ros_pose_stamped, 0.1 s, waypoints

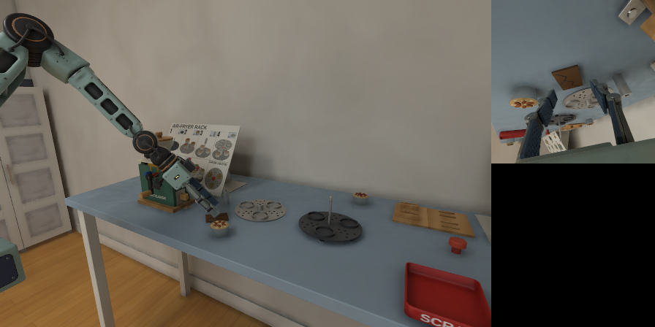R 540 -243 44, 38 -51 -77, 80 60 0, 71. Base. Camera -81 -690 373, 86 45 -25, 46 -89 -2
pose: {position: {x: 0.5401, y: -0.2425, z: 0.0443}, orientation: {x: 0.423, y: 0.840, z: -0.152, w: 0.305}}
gripper: {position: 0.0709}
base: {forward: 0.0000, left: 0.0000, turn_left: 0.000}

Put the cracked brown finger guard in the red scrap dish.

pose: {position: {x: 0.5419, y: -0.2497, z: 0.0306}, orientation: {x: 0.427, y: 0.838, z: -0.152, w: 0.304}}
gripper: {position: 0.0627}
base: {forward: 0.0004, left: -0.0003, turn_left: 0.000}
